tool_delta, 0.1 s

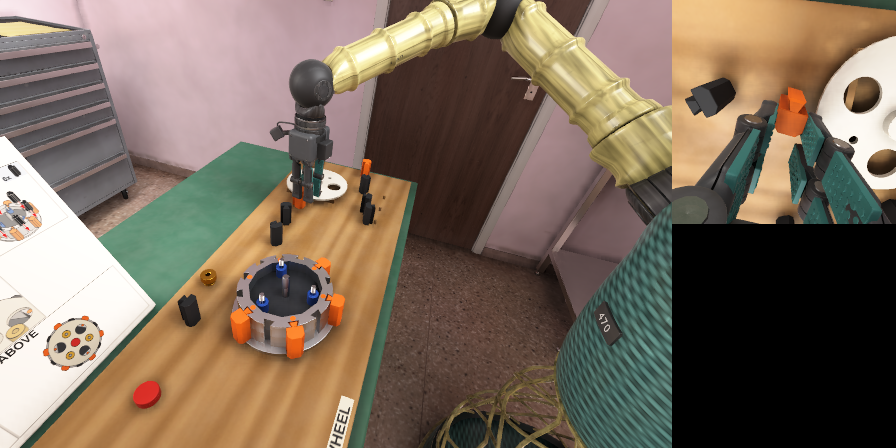R -27 393 641, 1 100 0, 47 0 88, 22. Camera 463, 6 60 80, 99 -10 0

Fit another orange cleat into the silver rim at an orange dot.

R498491465500500485478
